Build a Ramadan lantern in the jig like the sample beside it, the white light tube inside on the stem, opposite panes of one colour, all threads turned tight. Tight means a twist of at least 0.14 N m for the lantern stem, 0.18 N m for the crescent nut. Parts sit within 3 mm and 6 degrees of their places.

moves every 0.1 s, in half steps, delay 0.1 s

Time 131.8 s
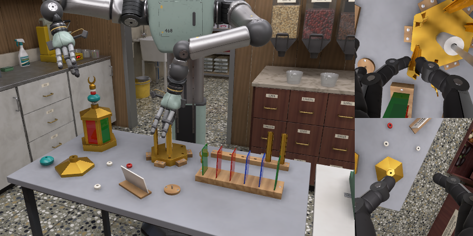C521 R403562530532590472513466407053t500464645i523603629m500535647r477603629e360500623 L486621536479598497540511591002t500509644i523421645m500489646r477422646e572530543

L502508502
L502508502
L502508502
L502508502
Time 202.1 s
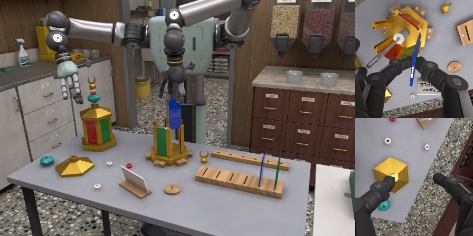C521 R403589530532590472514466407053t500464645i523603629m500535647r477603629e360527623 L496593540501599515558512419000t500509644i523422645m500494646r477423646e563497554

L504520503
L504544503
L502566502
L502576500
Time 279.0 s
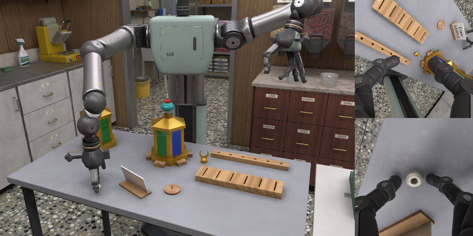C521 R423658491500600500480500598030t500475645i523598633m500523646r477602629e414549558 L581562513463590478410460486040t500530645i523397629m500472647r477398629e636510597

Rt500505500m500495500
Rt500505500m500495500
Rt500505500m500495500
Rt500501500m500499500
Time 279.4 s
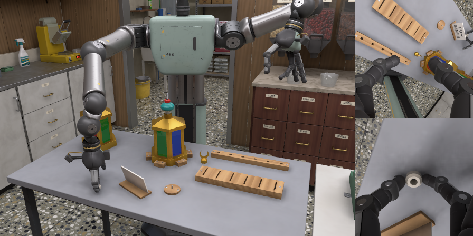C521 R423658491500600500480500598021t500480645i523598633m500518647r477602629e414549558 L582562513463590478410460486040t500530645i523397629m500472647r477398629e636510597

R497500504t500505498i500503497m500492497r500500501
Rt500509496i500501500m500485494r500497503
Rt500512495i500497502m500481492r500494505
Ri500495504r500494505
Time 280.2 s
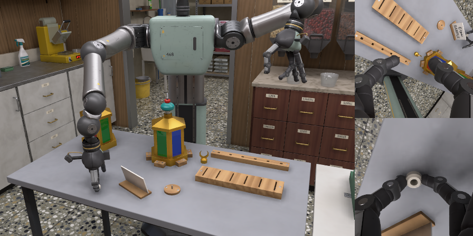C521 R423658491500600500480500598017t500482644i523592638m500517646r477595636e414549558 L581562513463590478410460486040t500530645i523397629m500472647r477398629e636510597

R499498504i500496502r500493504
Ri500495503r500493504
Rr500493504
Ri500496502r500493504
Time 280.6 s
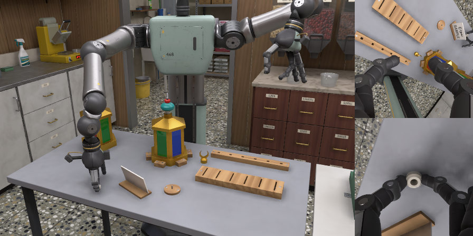C521 R423658491500600500480500598017t500482644i523585642m500517646r477585642e414549558 L581562513463590478410460486040t500530645i523397629m500472647r477398629e636510597

hold
hold
R499488504i500498501
R501472506
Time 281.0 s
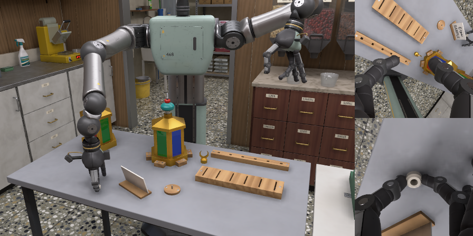C521 R423658491500600500480500598017t500482644i523582644m500517646r477579645e414549558 L581562513463590478410460486040t500530645i523397629m500472647r477398629e636510597

R510448514500494500500
R522426526500486500500
R538408541500476500500
R548398551500468500500
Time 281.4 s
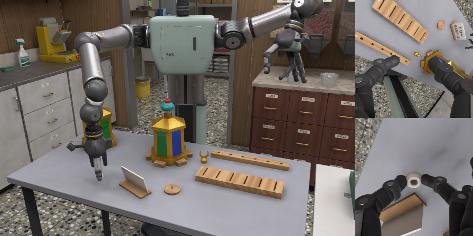C521 R427646494500600500473500596017t500482644i523581644m500517646r477579645e409541560 L581562513463590478410460486040t500530645i523397629m500472647r477398629e636510597

R554394554500464500500
R554396554502464500500
R554394554502464500500
R554394554502466500500
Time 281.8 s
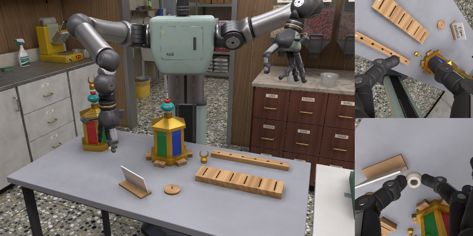C521 R438623505500600500449500586017t500482644i523581644m500517646r477579645e402524565 L581562513463590478410460486040t500530645i523397629m500472647r477398629e636510597

R554396554500466498500
R554396554500464498500e512426524
R554394556502464500500e522420526
R556398556502464500500e532414530
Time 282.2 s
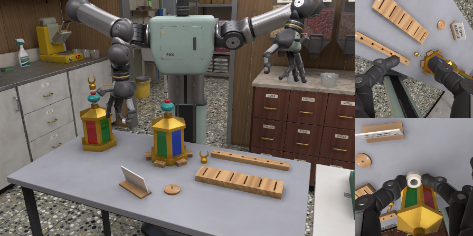C521 R450600517500600499428501570017t500482644i523581644m500517646r477579645e402509571 L581562513463590478410460486040t500530645i523397629m500472647r477398629e636510597

R563406561502464500500e531422532
R568422568502464500500e530442525
R578444578502462500500e530458517
R586464583500462498500
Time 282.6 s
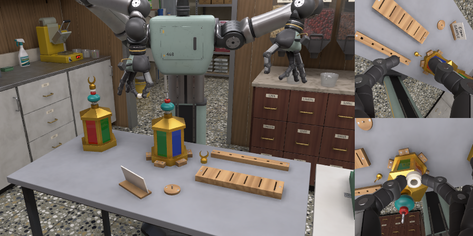C521 R467581532499600500410500544017t500482644i523581644m500517646r477579645e409490579 L582562513463590478410460486040t500530645i523397629m500472647r477398629e636510597

R587482585500464498500
R580496578502468500500
R563504563502474500500
R542510541500482498500
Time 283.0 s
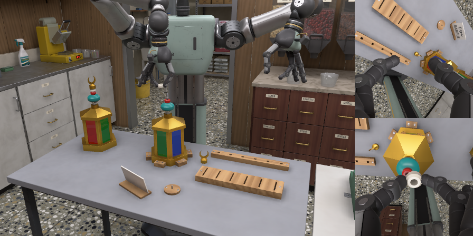C521 R483579548499600500403499523017t500482644i523581644m500517646r477579645e415487578 L581562513463590478410460486040t500530645i523397629m500472647r477398629e636510597

R519522521500488498500
R503530509
R497522504500498498500
hold
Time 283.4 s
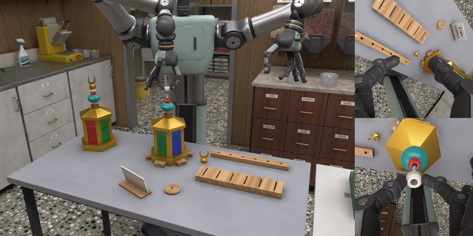C521 R487584552500600500401500516017t500482644i523581644m500517646r477579645e418489575 L581562513463590478410460486040t500530645i523397629m500472647r477398629e636510597

hold
hold
R500508502502500502500
R498520502501500504500
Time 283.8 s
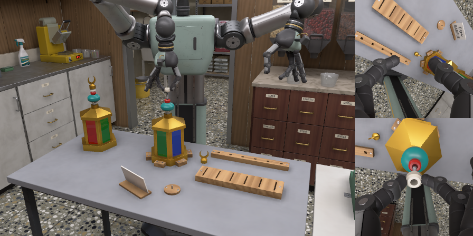C521 R487585552500600500401500516017t500482644i523581644m500517646r477579645e418489575 L582562513463590478410460486040t500530645i523397629m500472647r477398629e636510597

R498528502
R498530502e512510488
R498526502500500500500
R497520504
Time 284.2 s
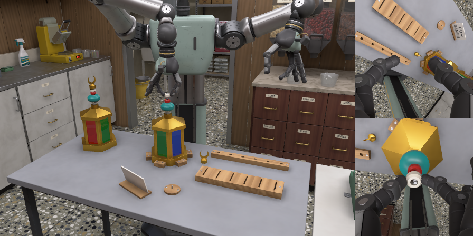C521 R487590551498600501401498516017t500482644i523581644m500517646r477579645e420491573 L582562513463590478410460486040t500530645i523397629m500472647r477398629e636510597

R499510504
hold
hold
Rt500508497i500499500m500485495 L487514508500504498500t500502500m500498500
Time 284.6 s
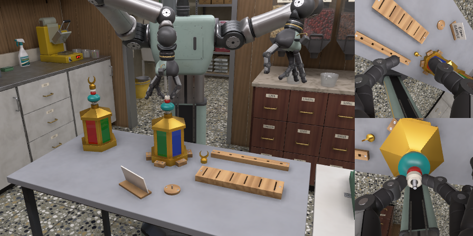C521 R487592551498600501401498516017t500482644i523581644m500517646r477579645e421492572 L581562513463590478410460486040t500530645i523397629m500472647r477398629e636510597

Rt500503499m500495498 L473534514503508494500t500505500m500495500
Rt500499500i500501500m500500499 L454558521506512491500t500508500m500492500
Ri500501500m500500499 L439578526506516489500
Rt500499500m500499500 L428590533504518487500
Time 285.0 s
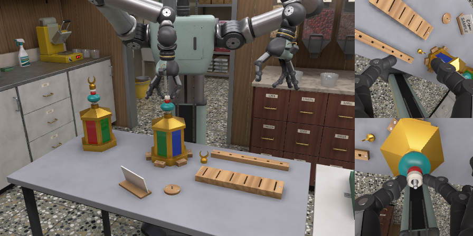C521 R487592551498600501401498516020t500482645i523581644m500519646r477579645e421492572 L574572516467593483407465491050t500535645i523397629m500467647r477398629e635510595

R497496504t500499500m500499500 L423592536505520485500e472506447
R497478504t500496500m500502500 L419592537505522485500
R496458501t500493500i500507496m500506500r500508496 L417590537504520487500e455510428
R484450499500506498500t500491500i500512493m500509500r500514492 L417586539504520487500e444510422
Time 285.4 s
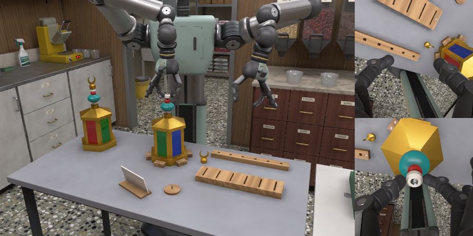C521 R487589551498600501401498516023t500479645i523581644m500520646r477580645e420491573 L558592523475597491403476505056t500537645i523397629m500464647r477398629e629511584

R466452496503514496500i500516489m500507500r500513492 L417588539505520485500
R433454487504526490500t500495500i500514490r500511493 L417592537503522484500
R404456478505538485500r500509493 L421596536503522484500
R385458475505546481500i500506495r500509493 L425600534503520484500
